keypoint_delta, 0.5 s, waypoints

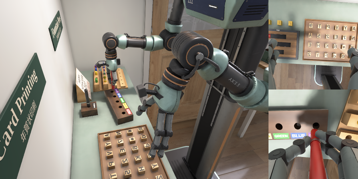R -118 515 832, 0 100 1, -42 -1 91, 6, tips 0 -12 145, 12 12 146, -12 11 146. L 37 356 332, -36 93 -10, -26 0 96, 126, tips 0 75 145, 12 -74 147, -12 -74 147. Base. Camera 625, 0 56 83, 100 0 0

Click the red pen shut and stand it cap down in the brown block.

R506502446504501511494501488t500513495i500492496m500491496 L500500500 B500500500
